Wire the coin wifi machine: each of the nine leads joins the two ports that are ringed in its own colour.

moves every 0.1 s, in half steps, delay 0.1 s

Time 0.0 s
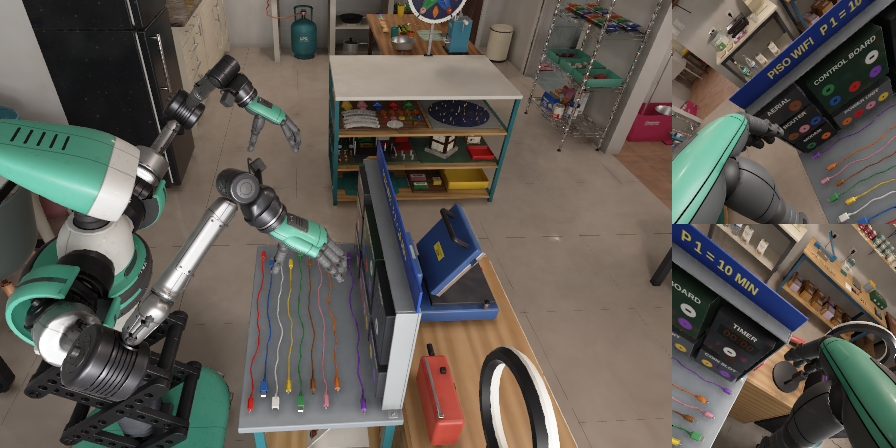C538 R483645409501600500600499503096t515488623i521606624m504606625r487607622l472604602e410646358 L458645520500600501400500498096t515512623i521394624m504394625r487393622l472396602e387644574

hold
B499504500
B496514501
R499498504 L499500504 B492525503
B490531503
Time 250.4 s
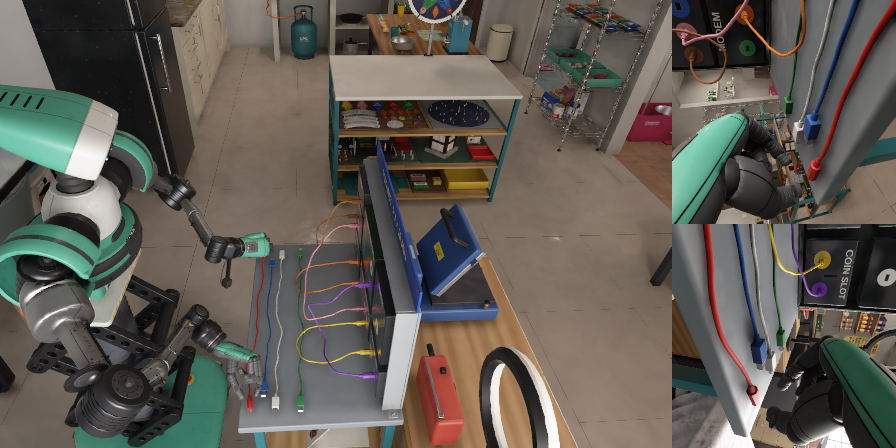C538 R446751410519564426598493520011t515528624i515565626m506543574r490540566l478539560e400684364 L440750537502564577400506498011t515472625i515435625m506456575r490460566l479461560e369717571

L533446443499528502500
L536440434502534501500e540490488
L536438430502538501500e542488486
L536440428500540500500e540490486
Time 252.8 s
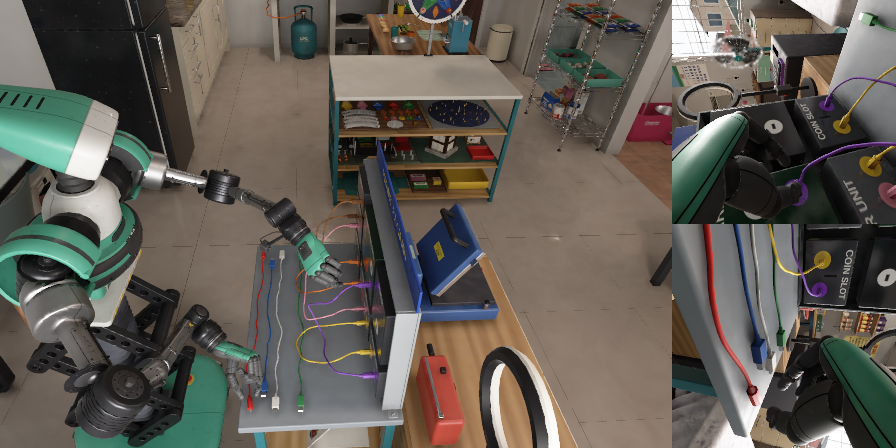C538 R446751410519564426598493520011t515528624i515565626m506543574r490540566l478539560e400684364 L503704458577564503496501600010t515471625i515436625m506456575r490460566l479461560e414692543

L525506502
L508502501
hold
hold
L506508502
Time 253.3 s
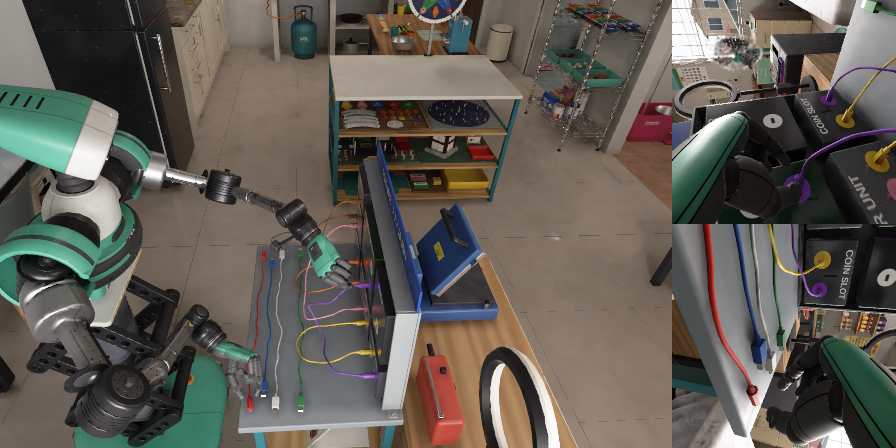C538 R446751410519564426598493520011t515528624i515565626m506543574r490540566l478539560e400684364 L506705458577564503496501600010t515471625i515436625m506456575r490460566l479461560e415691542

L512516502
L512518502
L511514499t500496500i500502500
L506510500t499494500i500504500
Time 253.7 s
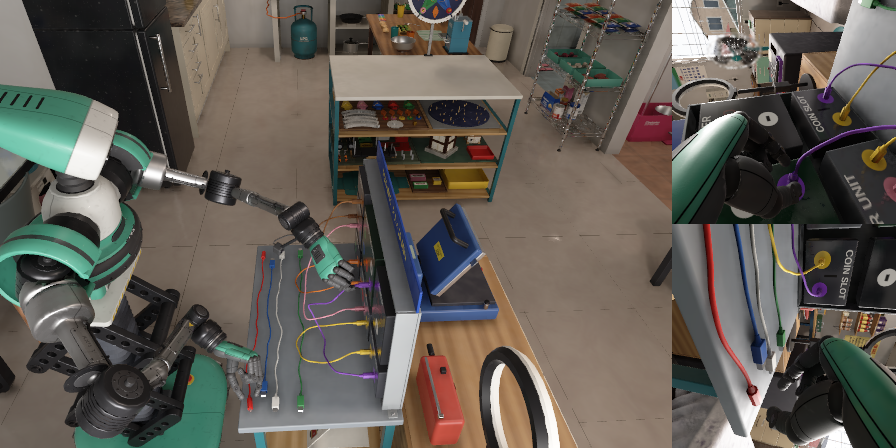C538 R446751409519564426598493520011t515528624i515565626m506543574r490540566l478539560e400684364 L508708459577564503496500600010t515471625i515436625m506456575r490460566l479461560e415691540

L503506499i500504500
L502502501t500494500i501505500
Lt500494500i500505500
Lt500494500i500505500
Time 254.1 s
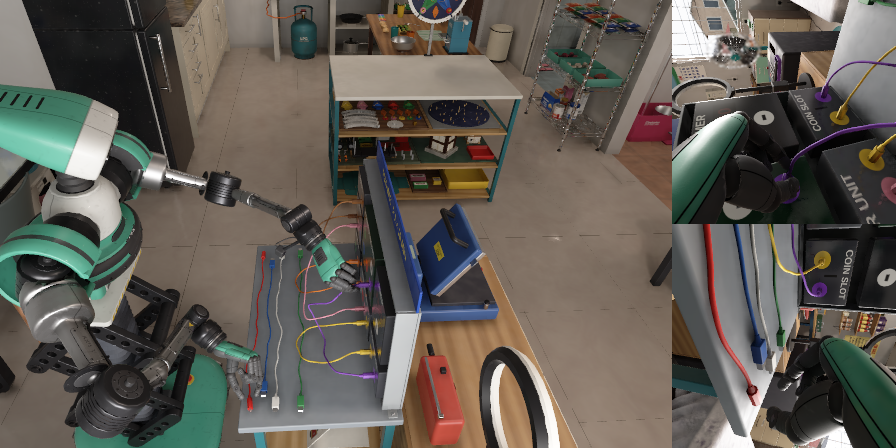C538 R446751409519564426598493520011t515528624i515565626m506543574r490540566l478539560e400684364 L509709459577564503496500600000t515464625i516441625m506456575r490460566l479461560e415692540

L502498501t500494499i500505500
L506498500t500496499i500502499
L510500501t501487496i502512496m500500498r500500498l500500499
L514500502t502477491i504521491m500500497r500500497l500500497
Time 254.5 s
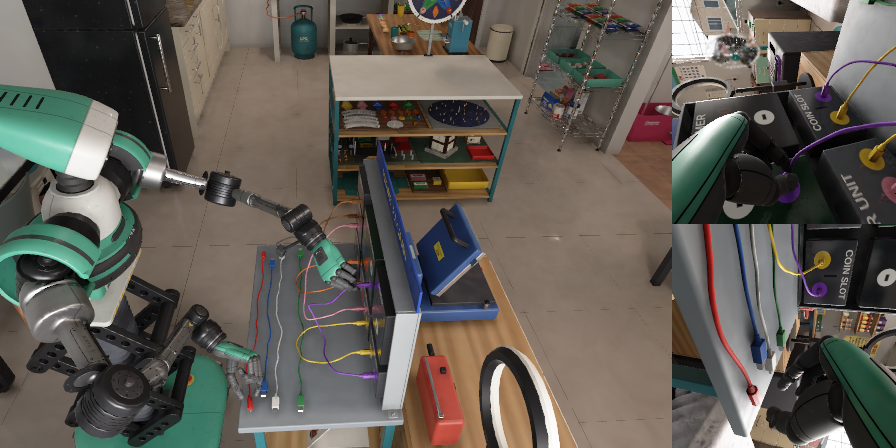C538 R446751409519564426598493520011t515528624i515565626m506543574r490540566l478539560e400684364 L510709458577564503496501600000t515461625i516443626m506456575r490460566l479461560e415691539

L515500505t503472487i505527487m500500497l501500497
L519502506i505526488m500500497r500500497
L521502507m500500497r500500497l501499497
L523502507t502473488m500500497
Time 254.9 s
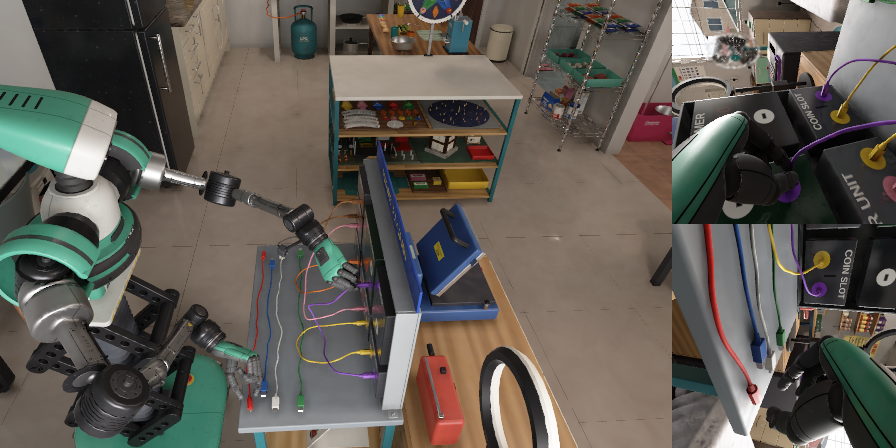C538 R446751409519564426598493520011t515528624i515565626m506543574r490540566l478539560e400684364 L510709459576565502497501600000t516459625i517445625m506456571r490460563l479461557e416691538

L526502511m500500497r500500497l500500498
L527502509m500500497r500500497l500500498
hold
Lm500500497r500499497l500499498
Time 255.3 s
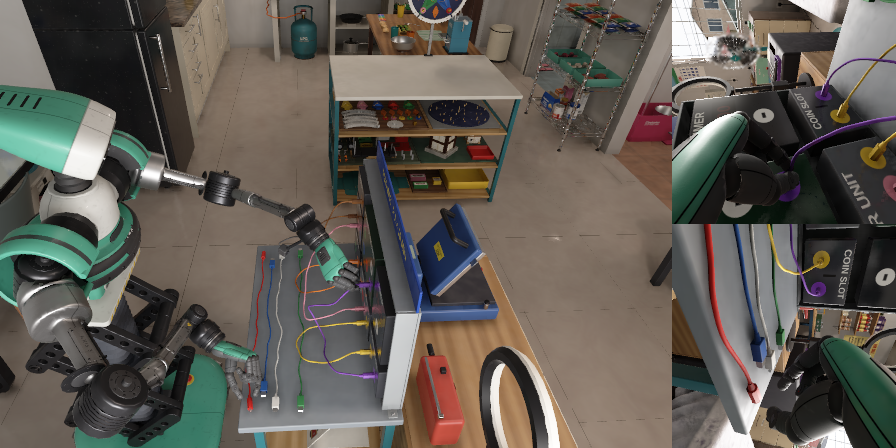C538 R446751409520564426598493520011t515528624i515565626m506543574r490540566l478539560e400684364 L511710459576565502497500600000t518458624i517446625m506456567r490460559l479460553e416690538

hold
L518492510499498497500m500500497
Lm500499498r499499499l500499499
L518494508
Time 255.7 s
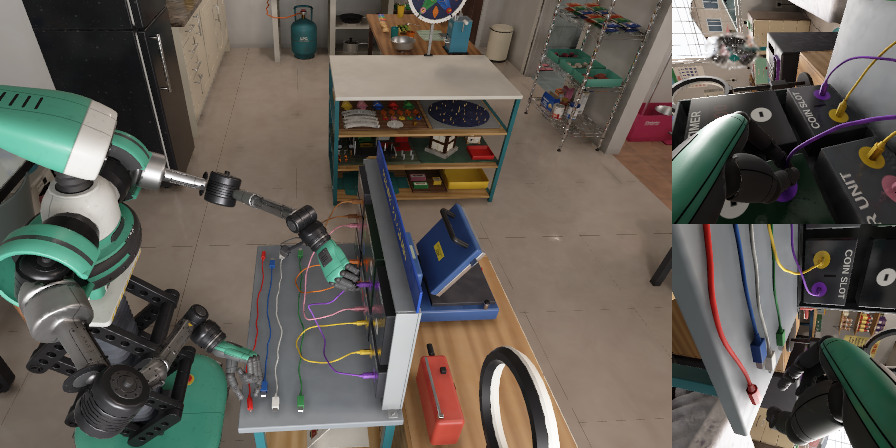C538 R446751409519564426598493520011t515528624i515565626m506543574r490540566l478539560e400684364 L512711459576565502497501600000t519456624i517448625m506456564r490459557l479459552e416691538

L516494507r499499499l500499499
L509496505r500498499
L501500503500500500500i504521489r500499500
L499500502t498486493i502513493m500500502r500500502l500501501
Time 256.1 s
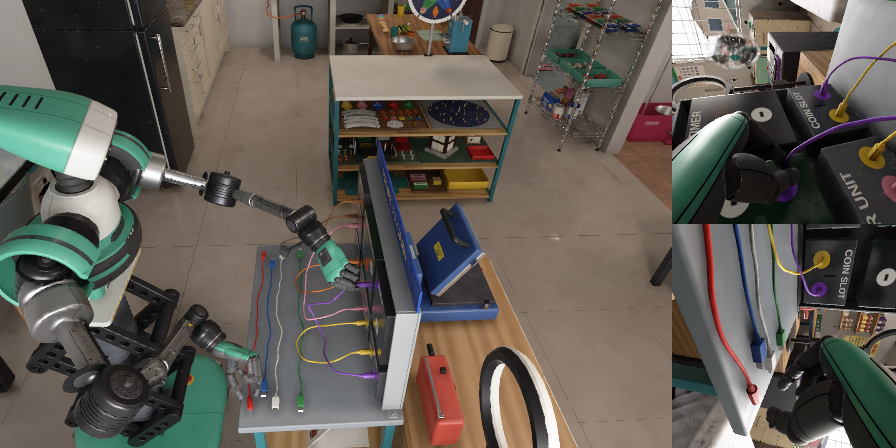C538 R446751409519564426598493520011t515528624i515565626m506543574r490540566l478539560e400684364 L511711459576565502497501600000t519456624i517448625m506455563r490457556l478458551e416691538

L499498502t497504499i500497499m500501503r500502506l501502505
Lt496517500i498486500m500501509l500501505
L497494501t496519501i498485501m500501505r500502507l501501507
R498498499 L483488501t497514501i498485502m500500503r500501505
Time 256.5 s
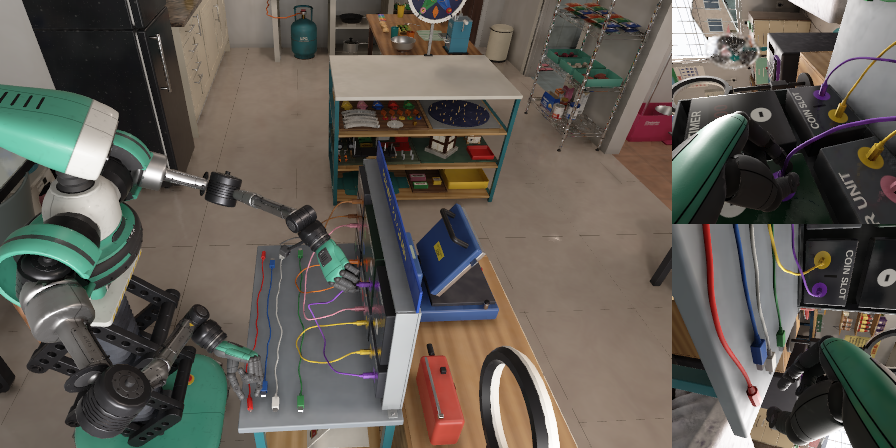C538 R447751410519564426598493520011t515528624i515565626m506543574r490540566l478539560e400684364 L511710459576565502497501600008t516469624i515437625m506456570r490459562l478460556e416691539

R496498499 L466482501500498500500t499506500i499494501m500500502r500501503l501501503
L444476509500490500500t500501500r500500502
L427474518500482500500i500501500m500500502
L419486537500474500500m500500502
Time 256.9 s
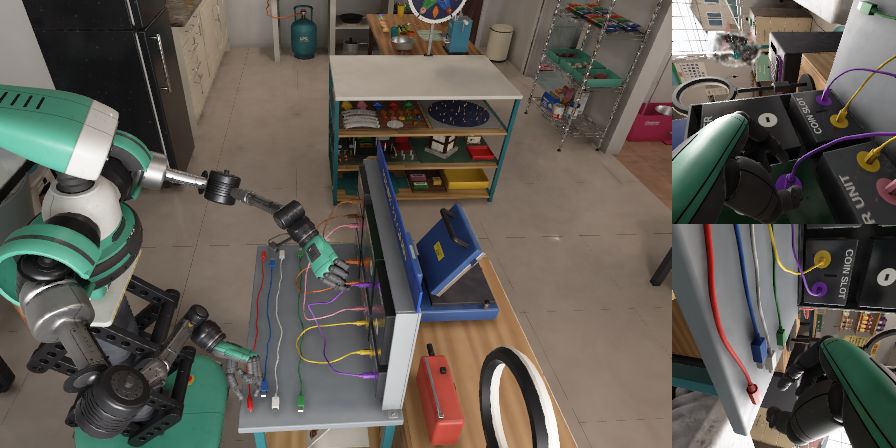C538 R446751409519564426598493520011t515528624i515565626m506543574r490540566l478539560e400683364 L500706461576565507490501600016t515475624i515431626m506456572r490460566l479461559e413694545

L417502553500466500500t500497500i500504500m500500502
L426516566500462500500t501493499i501507499r500500499
L437524570500460500500t500498500i500503500r500499500
L445528571500460500500t500494498i501508498r500500499
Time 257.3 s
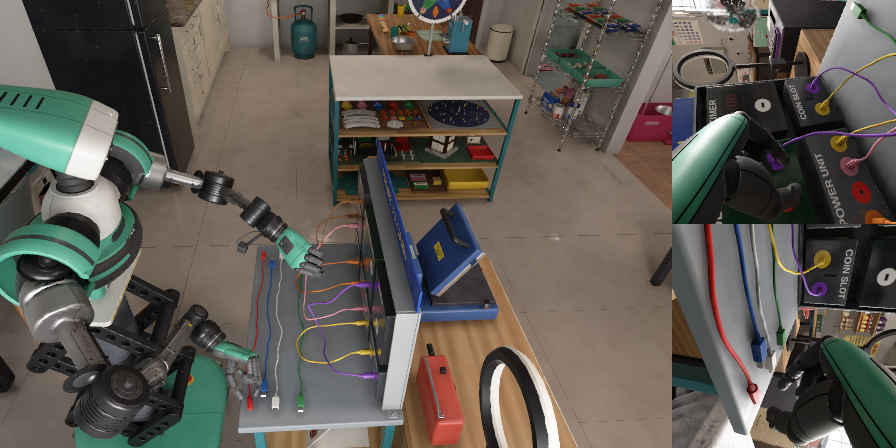C538 R446751409519564426598493520011t515528624i515565626m506543574r490540566l478539560e400683364 L485708475572565525465502594009t515470624i515436625m506456574r490460566l479461559e404701555

R500498500502498501500 L448528569500460500500t500501500i500499500r500500501
L450528570500460500500r500500501
L452528569501460498500t500503501i499496501r500500501
L453528567501460498500r500500499e467514523
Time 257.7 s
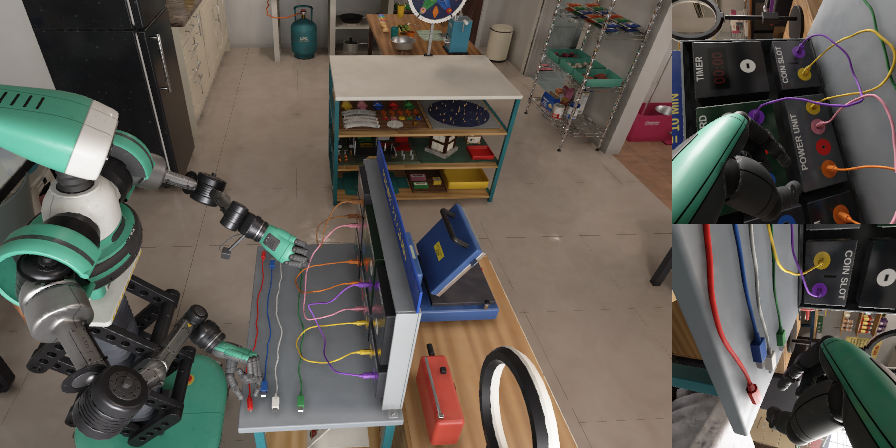C538 R446751409520565426598493520011t515528624i515565626m506543574r490540566l478539560e399683364 L474714490563565544440504580010t515471624i516436625m506456574r490460567l479461559e396707561

L455528567502460501500r500500499e470512522
L455528567502460501500
L455530567500462500500
L455532567500462500500
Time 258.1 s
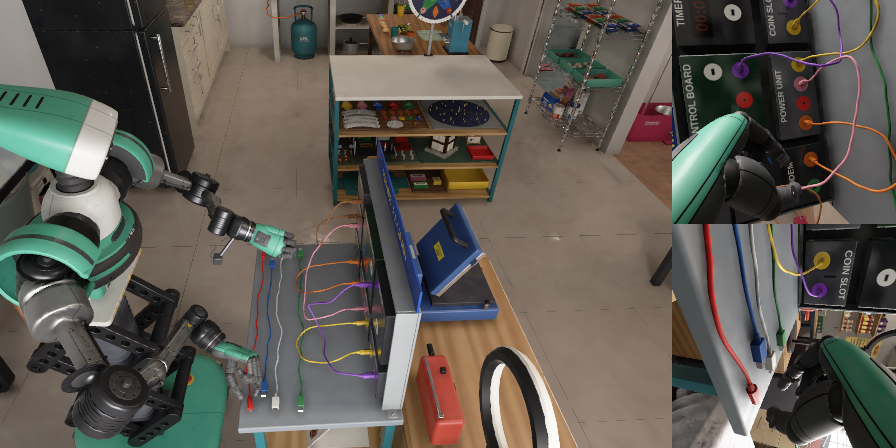C538 R446751409520565426598493520011t515528624i515565626m506543574r490540566l478539560e399683364 L464720504549565559421504561011t515472624i515435625m506456574r490460566l479461559e389710566

R499500502 L457534568502460501500
R499500502499500502500 L457536568502460501500
R500500500 L455540567502460501500
L454546569500460500500
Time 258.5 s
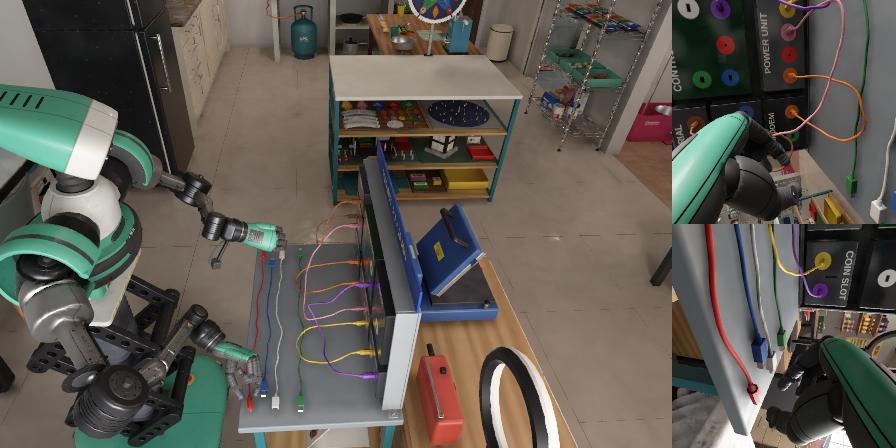C538 R446751409519565426598494520011t515528624i515565626m506543574r490540566l478539560e399683364 L453727519530565570407505536011t515472624i515435625m506456574r490460566l479461559e381712570

L454550569500460500500e464506520
L457558566500462500500e467504519
L462562559502464501500
L468564546502470501500
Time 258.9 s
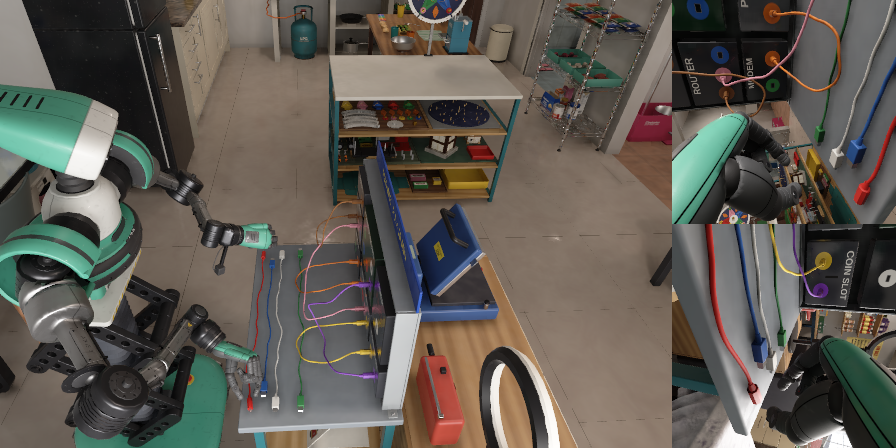C538 R446751409519565426598494520011t515528624i515565626m506543574r490540566l478539560e399683364 L444739533510565575401505509011t515472624i515435625m506456574r490460566l479461559e373714573

L476560534501476498500
R500500500500498500500 L485552520500484500500
L492542510500490500500
L499524504
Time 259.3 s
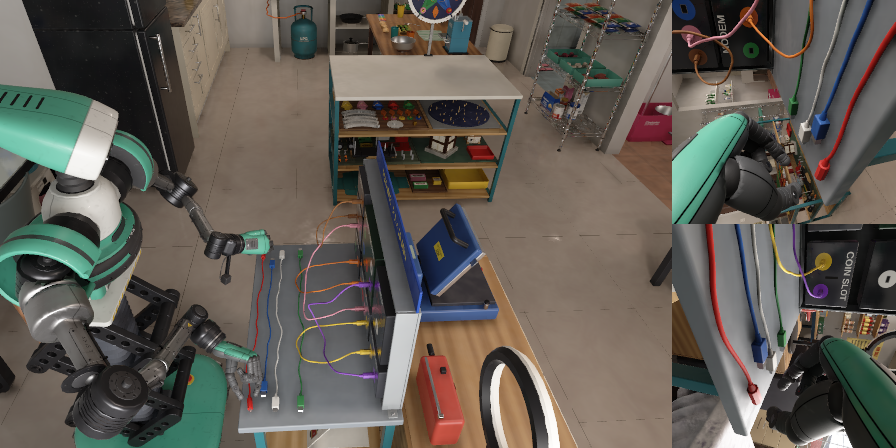C538 R446751409520565426598494521011t515528624i515565626m506543574r490540566l478539560e399683364 L440750538500565576400505496011t515472624i515435625m506456574r490460566l479461559e369716572

hold
L500500500500500500500
hold
L500500500
R498508499500502500500 L501508498
R498518499 L501518498
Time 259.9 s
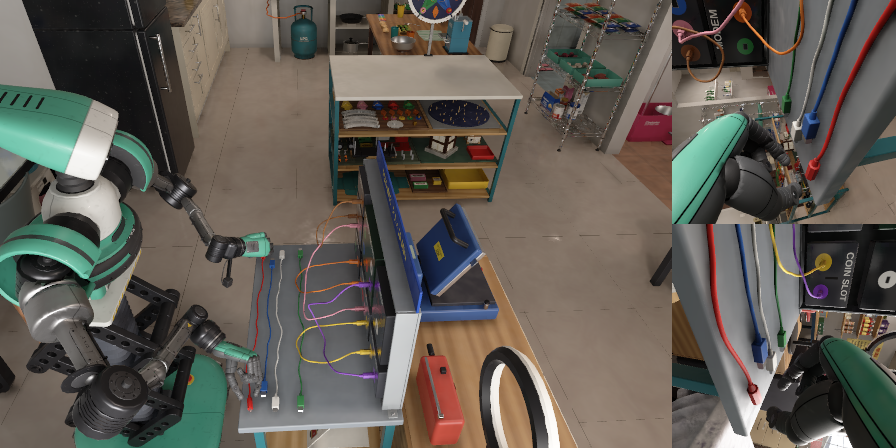C538 R446751409520565426598494521011t515528624i515565626m506543574r490540566l478539560e399683364 L440752539500565576400505495011t515472624i515435625m506456574r490460566l479461559e369717572

R499526502 L500524500
R500526500 L499526502
R500522500 L498524499
R498518499t500503501i500496500 L498518499t500498500i500503500
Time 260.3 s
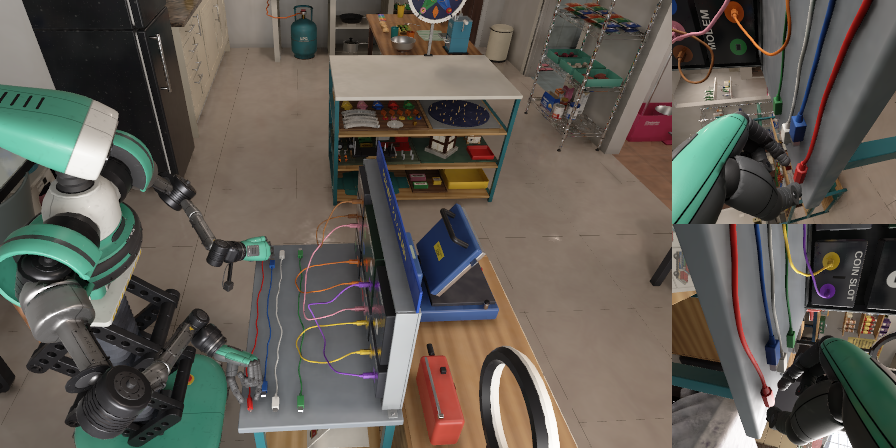C538 R446756409519565426598494520011t515528624i515565626m506543574r490540566l478539560e400686365 L440757538500565576400505495011t515472624i515435625m506456574r490460566l479461559e368718571

R500512500t500505501i501494500 L500510500t500495500i501505500
R500506500t500505500i501494500 L500506500i501505500
Rt501507500i501493500 Lt501496500i501506500
Rt501507500i500494500 Lt501495500i500505500
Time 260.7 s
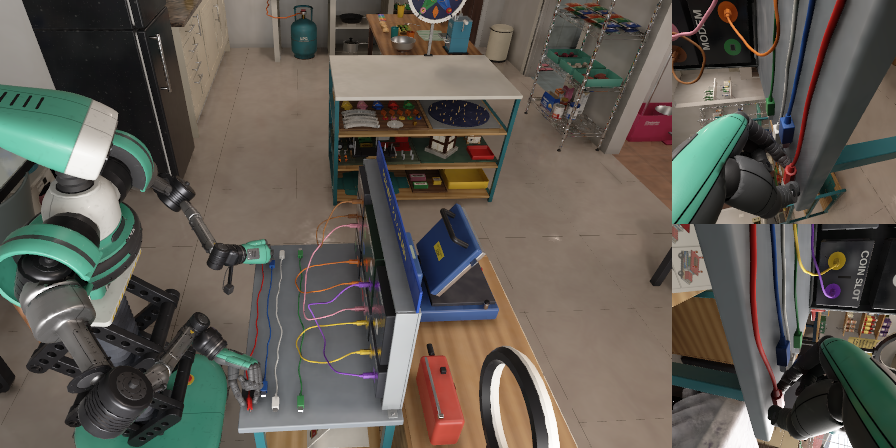C538 R446758409519565426598494520005t514532625i516560626m506543574r490540566l478539560e400687366 L440759538500565576400506495006t513469624i516439626m506456574r490460566l479461559e368718571

Rt501502499i500497499 Lt502495500i501506500
Rt502507497i501492497m500500499r500500499l501500499 Lt502499500i501503499
Rt503511496i502488495m500500497r500500497l501500497 L499504502t502495498i501507497
Rt503514495i503485494 Lt502490497i502512496m500500497r500500497l500500498
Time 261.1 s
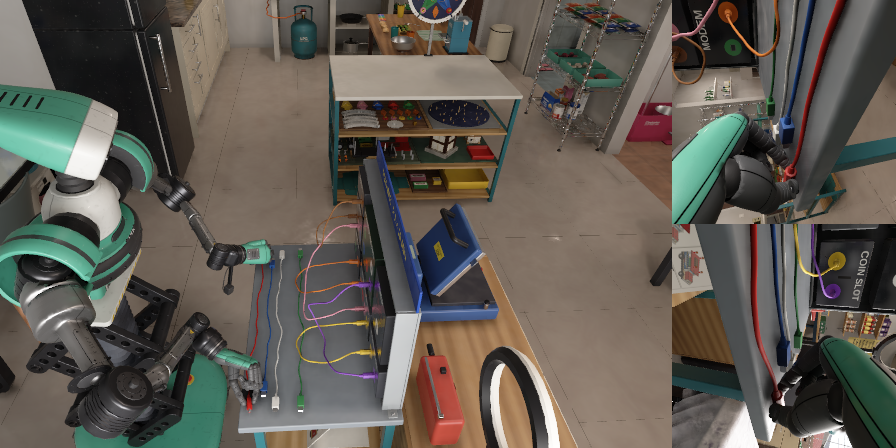C538 R446758409519565426598494520003t514533624i516558626m506543574r490540566l479539559e400687366 L440759538500565576400506495004t513467625i516441626m506456574r490460566l479461559e368718571

R500502500m500500497r500500497l501500497 Lt503486496i503515495
Rt502514496m500500497r500500497l501500497 Lt503487496m500500497r500500497l501500497
R500498500500500500500t502515495i502485494m500500497 L500500500t503486495i503516494m500500497r500500497
R499484502t502516495i502484494m500500497r500500497l500500498 L501484498499502502500t502485495i502517493m500500497r500500497l501499497
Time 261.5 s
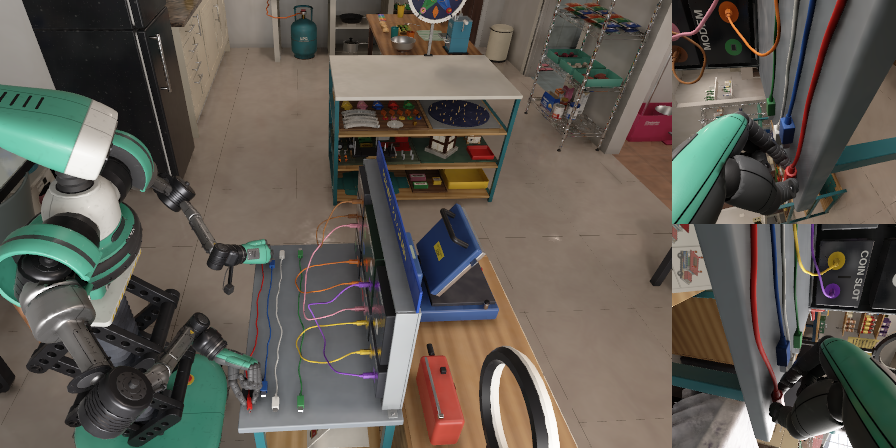C538 R446758409519565426598494520002t514534624i516557626m506544570r490540561l479539555e400687366 L440759538500565576400506495002t514466624i517442626m506456571r490460563l479461557e368718571

R501464503500498500500t502514496i502486495m500500497r500501497l500500498e499478489 L502462494499506502500m500500497r500500497
R503442505500488500500t502510497i502491497m500500497l500500498 L511440485500516500500t502487496i502514495m500500497r500500497l500500498
R506430508500476500500t501508498i501492498m500500497r500501498l500501498 L524432472500526500500t502492498i502509497m500500497r500499497l500500498e523480514
R510428514499470502500r500501499 L538446455502532501500t501493498i501508498m500500497e532486504
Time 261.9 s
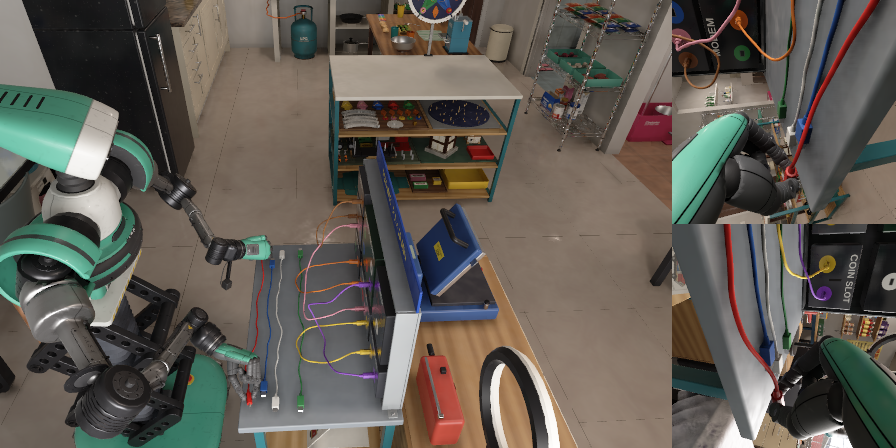C538 R446750410524565427596494526002t514534624i516557626m506544566r490540558l479539553e398681361 L442750536506565576400505504002t514466624i516443626m506456567r490460559l479460554e370715573

R517430518497468501500m500501498r499501499 L546464443502536501500m500500497l500499499
R524436523498466499500t502508498m500501499r499502499l500501500 L542478436501536503500r499498499
R525442527500466500500 L532484433499536502500t502491498i502510497l500499499
R526446530499468502500t502510497i502490496 L521488429500538500500t502489497i502511496m500499499l500499499
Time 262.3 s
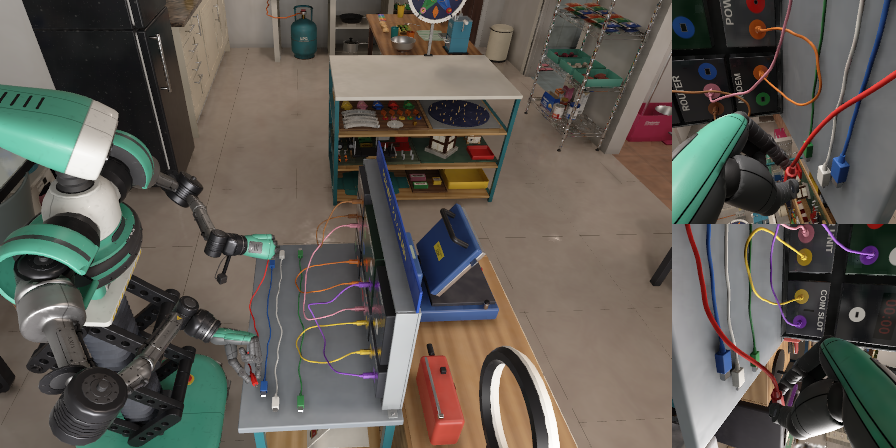C538 R451735415540564434587495549003t514533624i516557626m506545564r490542557l478541552e392673356 L451743524524564573404504529003t514467624i516443626m506456564r490458557l479460552e376715570

R528450530499468502500t502512497i502489496l500501499 L515488429500538500500t502487496i502512495r500499499
R532454531500466500500t501514496i502487495m500500499r500501499e485470487 L510490430500536500500t502485495i502514494l500499499
R534458532500466500500t502515495i502486495 L510490432499536502500t502484494i502515494
R534460532500466500500t502517494i503485494 L515492433499538502500t501486495i502513495e520490496
